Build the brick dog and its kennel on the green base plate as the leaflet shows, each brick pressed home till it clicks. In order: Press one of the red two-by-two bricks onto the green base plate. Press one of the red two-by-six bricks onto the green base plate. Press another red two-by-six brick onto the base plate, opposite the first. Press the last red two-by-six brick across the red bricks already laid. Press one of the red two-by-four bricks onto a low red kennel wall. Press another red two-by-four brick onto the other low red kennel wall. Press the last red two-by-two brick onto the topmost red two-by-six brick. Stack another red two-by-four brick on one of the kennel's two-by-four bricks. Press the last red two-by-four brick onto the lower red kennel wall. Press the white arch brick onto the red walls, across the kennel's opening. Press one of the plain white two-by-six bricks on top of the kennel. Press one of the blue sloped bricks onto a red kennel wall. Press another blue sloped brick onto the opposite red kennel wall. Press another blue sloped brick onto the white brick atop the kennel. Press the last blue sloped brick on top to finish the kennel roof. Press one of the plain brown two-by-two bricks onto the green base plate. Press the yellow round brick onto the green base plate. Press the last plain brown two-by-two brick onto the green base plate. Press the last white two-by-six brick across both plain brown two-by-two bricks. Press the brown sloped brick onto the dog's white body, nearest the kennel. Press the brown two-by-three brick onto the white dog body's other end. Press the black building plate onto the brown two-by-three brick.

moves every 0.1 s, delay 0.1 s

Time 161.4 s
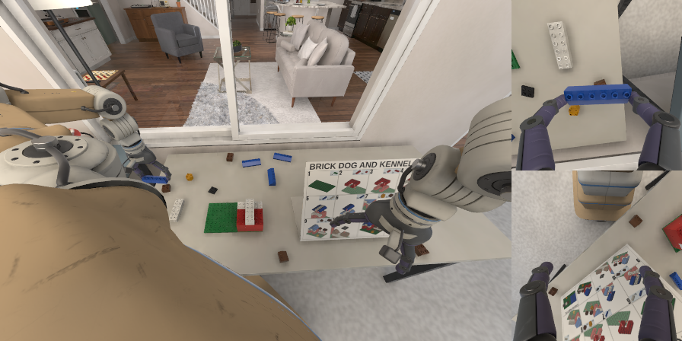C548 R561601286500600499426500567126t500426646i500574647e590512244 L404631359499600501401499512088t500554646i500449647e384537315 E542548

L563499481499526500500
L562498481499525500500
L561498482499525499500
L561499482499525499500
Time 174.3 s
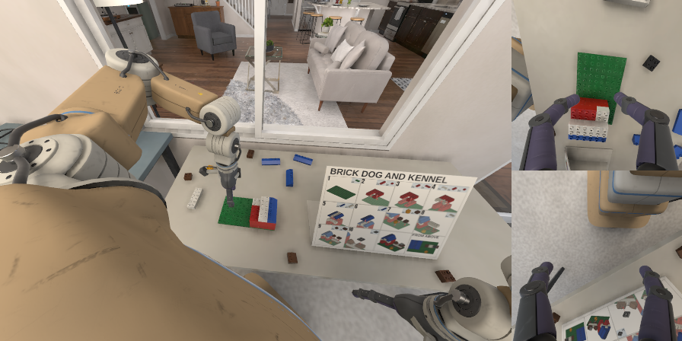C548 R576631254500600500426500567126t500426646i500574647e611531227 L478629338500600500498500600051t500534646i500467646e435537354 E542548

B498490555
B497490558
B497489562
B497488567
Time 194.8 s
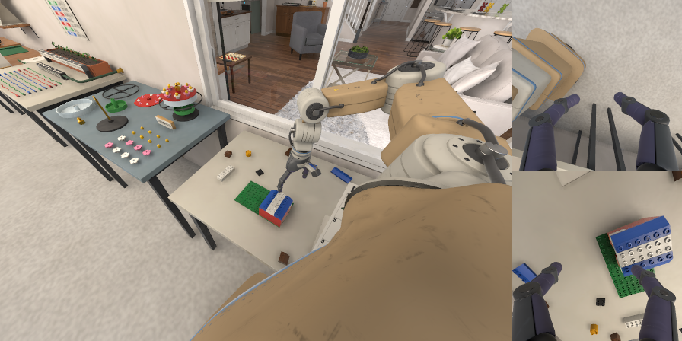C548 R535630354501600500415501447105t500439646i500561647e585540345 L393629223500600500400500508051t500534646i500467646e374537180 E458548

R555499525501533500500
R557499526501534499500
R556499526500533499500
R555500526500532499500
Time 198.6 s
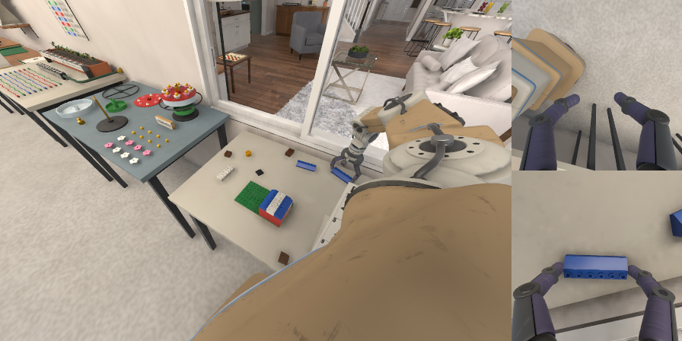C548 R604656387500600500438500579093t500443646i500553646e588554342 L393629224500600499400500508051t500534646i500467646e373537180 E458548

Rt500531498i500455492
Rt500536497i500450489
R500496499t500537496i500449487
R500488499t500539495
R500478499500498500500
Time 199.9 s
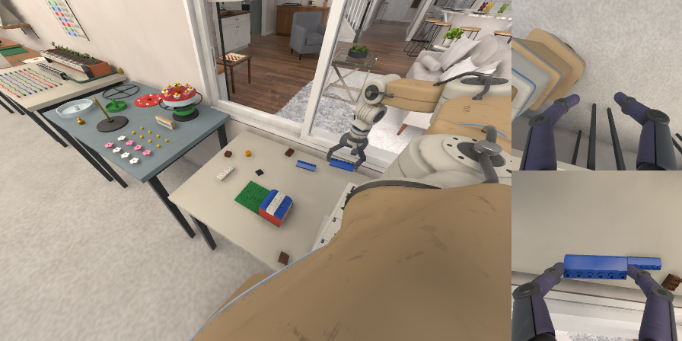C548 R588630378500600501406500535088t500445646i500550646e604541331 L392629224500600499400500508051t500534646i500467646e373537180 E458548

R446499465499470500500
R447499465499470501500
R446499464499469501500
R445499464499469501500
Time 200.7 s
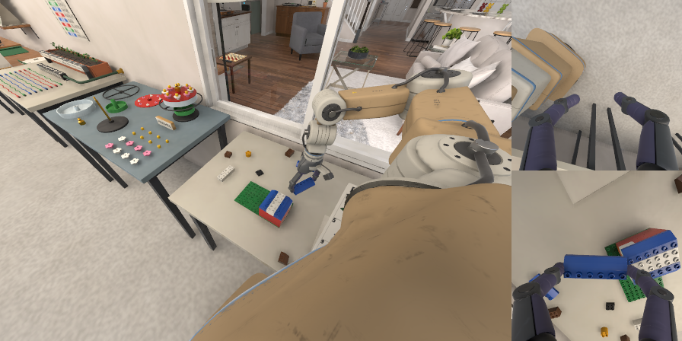C548 R542630349501600501416501446088t500445646i500550646e589541343 L393629224500600500400500508051t500534646i500467646e373537180 E458548

R464500475499479501500e457493519
R471501480499483500500e461495514
R480503486499487500500
R489505491499491501500
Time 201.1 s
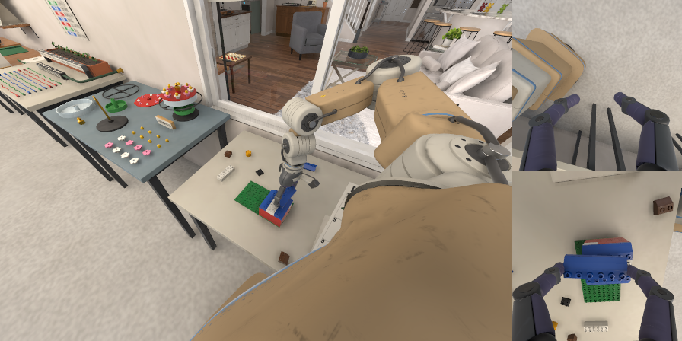C548 R526630339501600501437501422088t500445646i500550646e571539351 L393629224500600499400500508051t500534646i500467646e374537180 E458548

R496504495500495501500
hold
hold
hold
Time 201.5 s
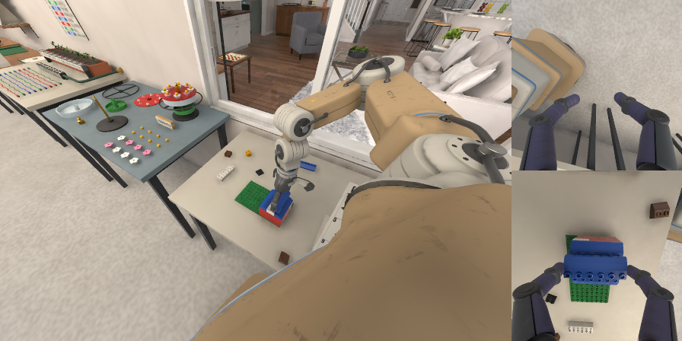C548 R522632336500600500445500417088t500445646i500550646e567540352 L393628224500600500400500508051t500534646i500467646e374536180 E458548

hold
hold
R502499501
hold
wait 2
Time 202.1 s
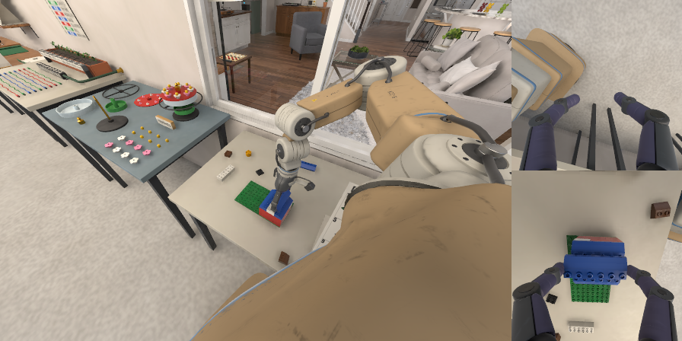C548 R523632337500600500445500417088t500445646i500550646e568540352 L393628224500600500400500508051t500534646i500467646e374537180 E458548

R500502498
R499505497500501500500
R499505497
R500504498
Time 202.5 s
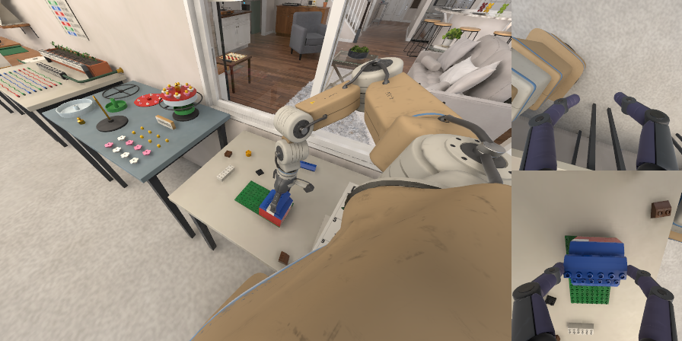C548 R522633336500600500444500417088t500445646i500550646e567540352 L393628224500600500400500508051t500534646i500467646e374537180 E458548

R501503499
R501501499
R501500499
hold
hold
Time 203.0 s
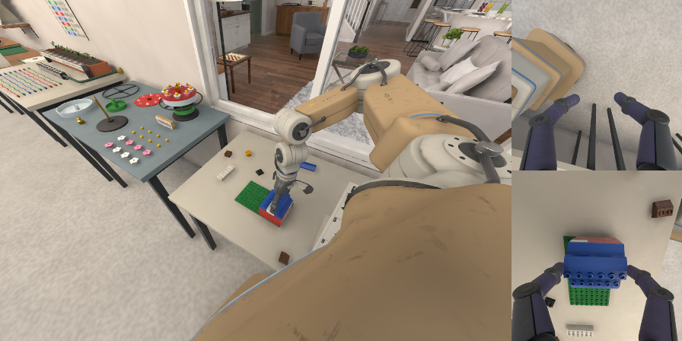C548 R522635336500600500444500417088t500445646i500550646e566541352 L393628224500600500400500508051t500534646i500467646e374537180 E458548

R501502499
R501504499t500529498i500460493
R501500499t500510501i500486500
R501497499t500499500i500501500
R501497499t500497500i500503500
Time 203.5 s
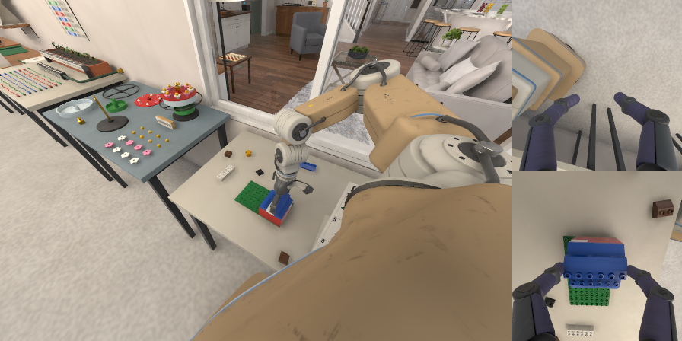C548 R522635336500600500444500417089t500445646i500551646e566542353 L393629224500600500400500508051t500534646i500467646e374537180 E458548

R501495499t500495499i500504500
R501485500t500493499i500508500
R502477500t500496500e504485499 Le500500500
R502483499t500500501i500504500e503489499
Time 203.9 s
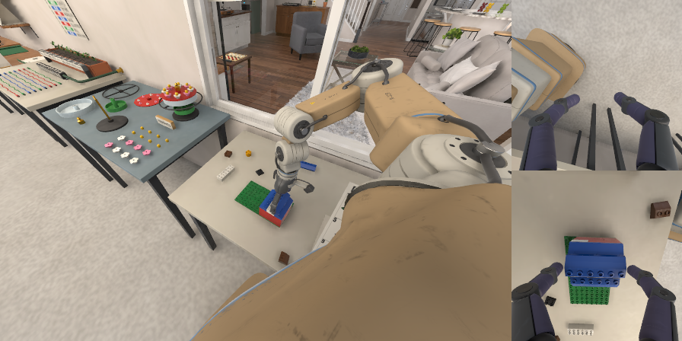C548 R522632336500600500444500417099t500440645i500556646e567540352 L393628224500600499400500508051t500534646i500467646e374536180 E458548

Re500495500
R501499500500500500500
Rt500509500i500493500
Rt500514500i500487500
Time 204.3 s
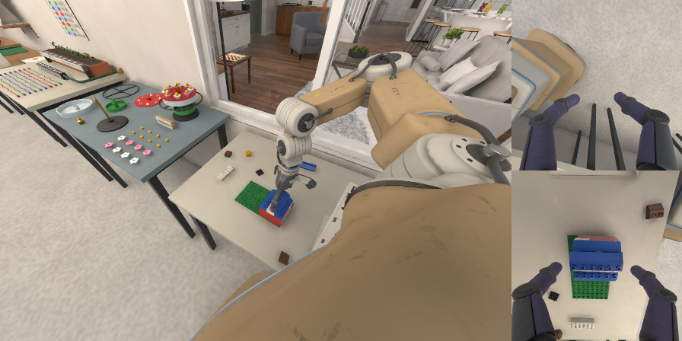C548 R523628336500600500444500417104t500439646i500560646e568538352 L393629224500600499400500508051t500534646i500467646e374537180 E458548

Ri500487500
Ri500487500
Ri500487500
Rt500503500i500488500
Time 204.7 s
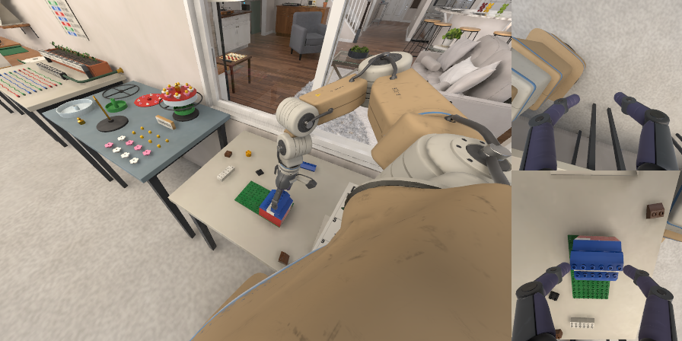C548 R523628336500600500444500417077t500453646i500546646e568538352 L393629224500600500400500508051t500534646i500467646e374537180 E458548

Rt500505500i500489500
Rt500508500i500495500
Rt500509500i500496500
Rt500502500i500496500
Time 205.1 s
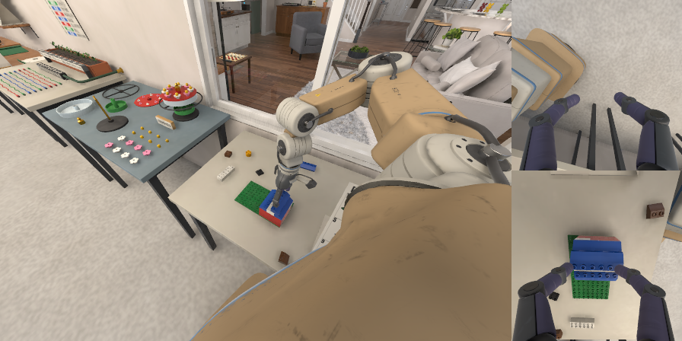C548 R523628336500600500444500417060t500458646i500534646e568538352 L393629224500600500400500508051t500534646i500467646e374537180 E458548

Rt500511498i500480495
Rt500502500i500499500
Rt500513498i500487497
Rt500500501i500510503
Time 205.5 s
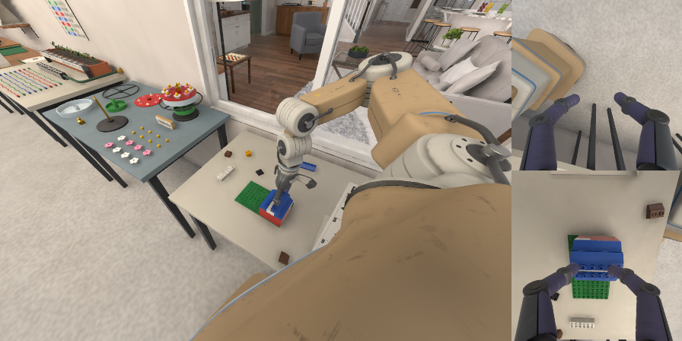C548 R523628336500600500444500417039t500467645i500522644e568538352 L393629224500600500400500508051t500534646i500467646e374537180 E458548

Ri500507501
R500504499
R500509499
R501511499i500502500
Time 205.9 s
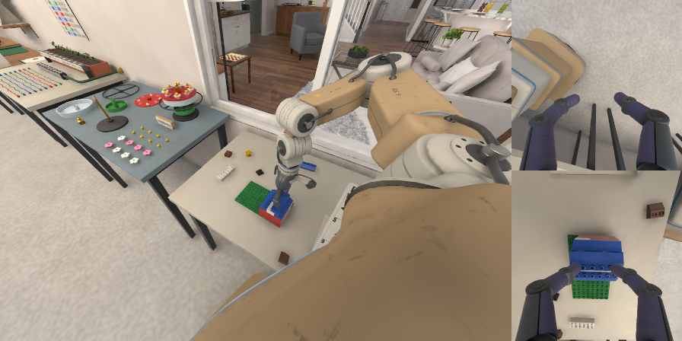C548 R523629336500600500444500417046t500468646i500530646e568538352 L393629224500600500400500508051t500534646i500467646e374537180 E458548

R501511499
R501510498
R502513498i500501501
Ri500502502
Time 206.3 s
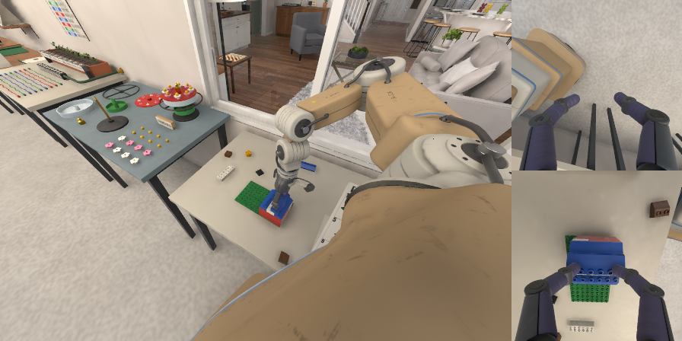C548 R522633336500600501444500417047t500466646i500530645e567540353 L393629224500600500400500508051t500534646i500467646e374537181 E458548

Ri500501502
Rt500504500i500496501
Rt500507499i500491500
R502509500t500508499i500490499
R501502499t500506500i500494501
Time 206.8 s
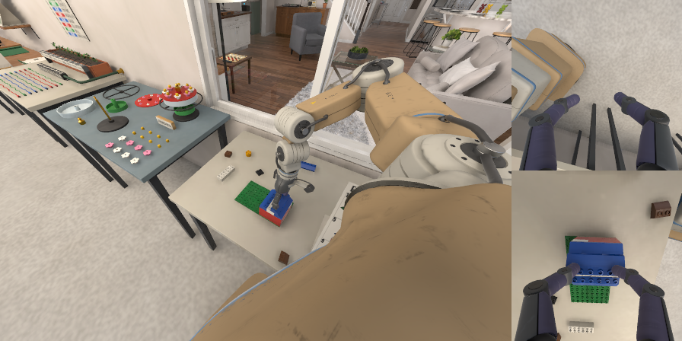C548 R523633337500600501444501417047t500467645i500530645e567541353 L393629224500600500400501508051t500534646i500467646e374537181 E458548

R501494499t500501501i500501502
R503486501t500496501i500507502
R507481505500498500500t500493501i500510501
R515487515500490500500t500483500i500519500e521490494
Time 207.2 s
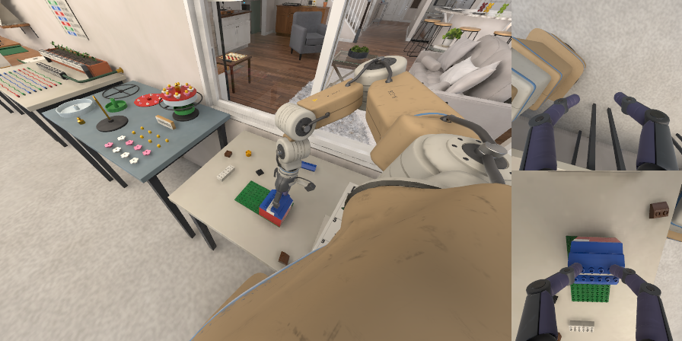C548 R523630336500600500444500417042t500469646i500528646e568539352 L393629224500600499400501508051t500534646i500467646e374537180 E458548

R524496526500481500500t500473500i500528500
R530503534500474500500t500476500i500527500
R533507537500470500500t500483500
R534508539500467500500
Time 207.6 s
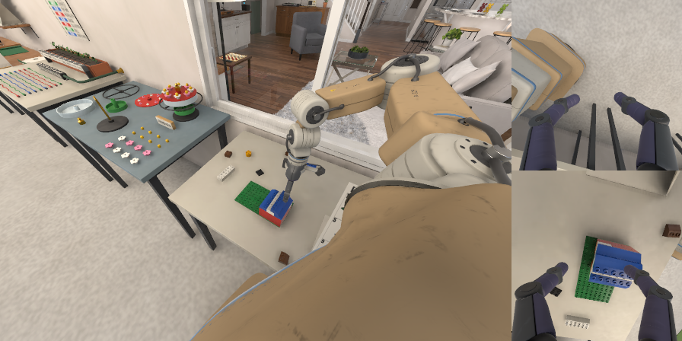C548 R530628345500600500462500408085t500448646i500550647e581538348 L393629224500600500400500508051t500534646i500467646e374537180 E458548

R534508540501466500500
R532509541501466499500
R530510542502467499500
R526510544502467500500
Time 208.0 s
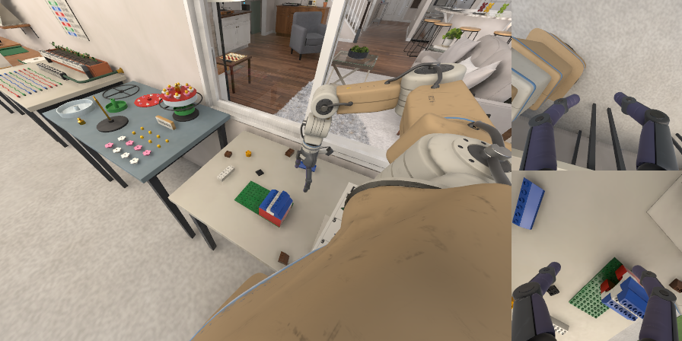C548 R545632362499600499510499400109t500437646i500562647e589540343 L393629224500600500400500508051t500534646i500467646e373537180 E458548

R524510545501466500500
R521510545501467499500
R518510545502468499500
R515509542502470500500
